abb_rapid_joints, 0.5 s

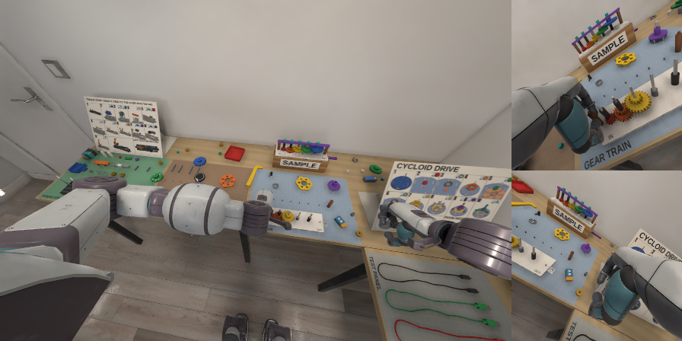R joints 66 96 -89 141 28 -48 71, 401 -380 148, -1 0 -100, 100 0 -1, 10, tips 24 37 133, 26 80 135, 9 54 93. L joints 59 39 -92 128 7 -89 92, 465 24 37, 7 0 -100, -100 -1 -7, 1, tips 24 -42 133, 27 -70 135, 9 -56 79. Torso joints 554. Base. Head 9 50. Camera 125 12 710, 64 10 -76, 15 -99 0
T_ROB_R: MoveAbsJ [66.5,96.1,-89.4,141.3,27.5,-48.2,70.9], vmax, fine, tool0;
T_ROB_R: g_MoveTo 9.6;
T_ROB_R: Set_thumb [23.9,36.7,133.0];
T_ROB_R: Set_index [26.1,79.6,134.7];
T_ROB_R: Set_middle [8.7,53.9,92.8];
T_ROB_L: MoveAbsJ [58.9,39.1,-91.8,128.5,6.7,-89.4,91.5], vmax, fine, tool0;
T_ROB_L: g_MoveTo 0.7;
T_ROB_L: Set_thumb [23.9,-42.0,132.7];
T_ROB_L: Set_index [27.2,-70.3,134.9];
T_ROB_L: Set_middle [8.8,-55.9,79.0];
Set_torso [554.0];
Set_base [0.0,0.0,0.0];
Set_head [8.5,49.8];

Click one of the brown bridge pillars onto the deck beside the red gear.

T_ROB_R: g_MoveTo 10.1;
T_ROB_R: Set_thumb [23.9,36.8,133.0];
T_ROB_R: Set_index [25.5,79.3,134.6];
T_ROB_R: Set_middle [8.7,54.0,92.9];
T_ROB_L: MoveAbsJ [58.6,39.2,-91.9,128.5,6.2,-89.4,91.6], vmax, fine, tool0;
T_ROB_L: g_MoveTo 0.0;
T_ROB_L: Set_thumb [25.3,-49.4,129.7];
T_ROB_L: Set_index [28.4,-62.6,131.2];
T_ROB_L: Set_middle [8.8,-56.0,79.1];
Set_base [0.0,-0.1,0.0];
